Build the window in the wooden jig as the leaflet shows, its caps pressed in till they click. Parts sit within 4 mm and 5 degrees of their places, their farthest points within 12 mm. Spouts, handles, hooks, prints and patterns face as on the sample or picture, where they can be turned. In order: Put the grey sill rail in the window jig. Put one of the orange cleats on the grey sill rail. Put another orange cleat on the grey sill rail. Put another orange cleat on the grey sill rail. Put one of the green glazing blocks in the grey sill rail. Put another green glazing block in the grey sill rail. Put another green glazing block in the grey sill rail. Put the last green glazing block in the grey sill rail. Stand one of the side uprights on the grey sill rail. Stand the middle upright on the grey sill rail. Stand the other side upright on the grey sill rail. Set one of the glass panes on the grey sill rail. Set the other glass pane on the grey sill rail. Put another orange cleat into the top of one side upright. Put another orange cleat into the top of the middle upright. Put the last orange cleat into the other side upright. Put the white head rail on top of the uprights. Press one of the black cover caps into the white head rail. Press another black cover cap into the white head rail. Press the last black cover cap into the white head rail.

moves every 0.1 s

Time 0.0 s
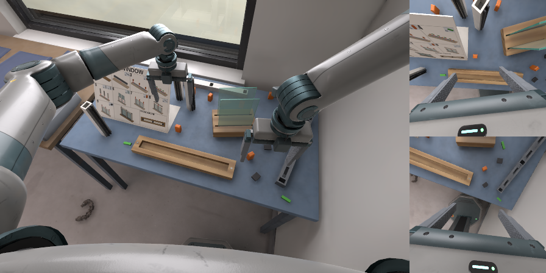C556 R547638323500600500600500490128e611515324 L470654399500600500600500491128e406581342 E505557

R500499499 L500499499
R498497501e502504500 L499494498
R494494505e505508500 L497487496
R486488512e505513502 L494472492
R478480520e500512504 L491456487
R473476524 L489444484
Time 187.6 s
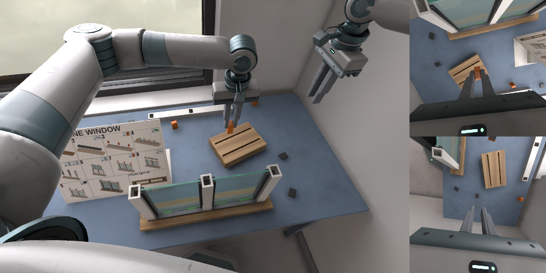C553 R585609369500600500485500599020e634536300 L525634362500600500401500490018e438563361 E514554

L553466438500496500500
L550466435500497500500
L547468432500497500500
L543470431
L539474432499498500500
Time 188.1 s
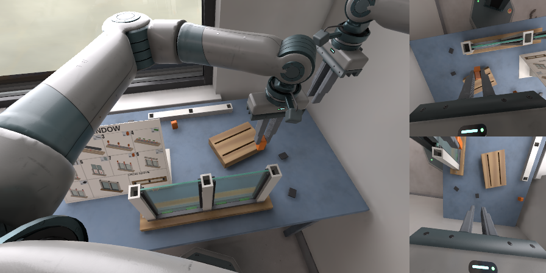C553 R585609369500600500485500599020e634536300 L545621337500600500401500486018e461557360 E514554

L532483440
L524492451
L514503468
L507510482500500499500
L502512492
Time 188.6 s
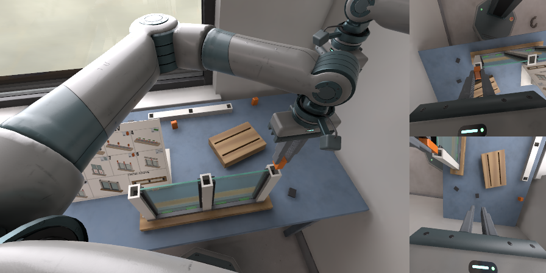C553 R585609370500600500485500599020e634536300 L553620321500600500401500485018e475557357 E514554

L500510497
L499506498
L499503499
hold
hold
hold
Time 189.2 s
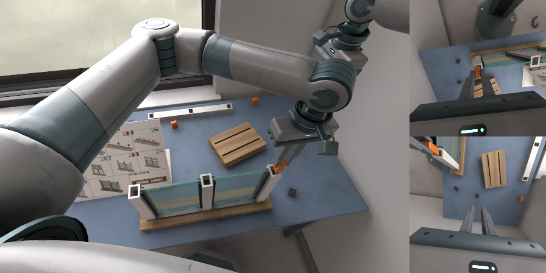C553 R585609370500600500485500599020e634536300 L553622321500600500401500485018e476559356 E514554

hold
hold
L497500499
L496500500
hold
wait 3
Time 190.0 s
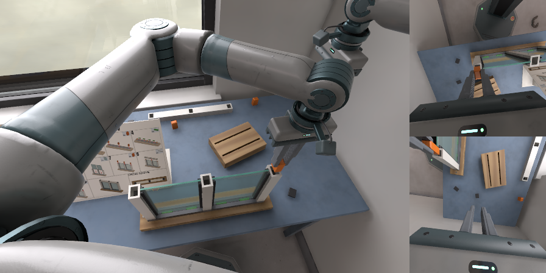C553 R585609370500600500485500599020e634536300 L552623321500600500401500485018e475559356 E514554

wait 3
L499500498
L499502498
L499507498
L499511498
L499514499
L499516499
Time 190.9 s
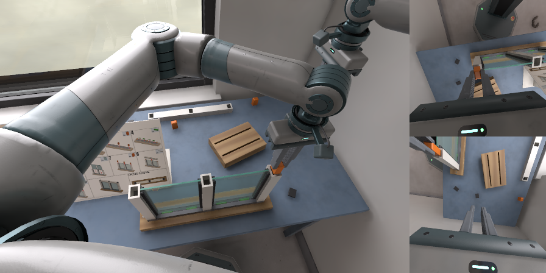C553 R585609370500600500485500599020e634536300 L552626321500600500401500485018e475561356 E514554

L499516499
L498517499
L498520499
L498520500
L499516500
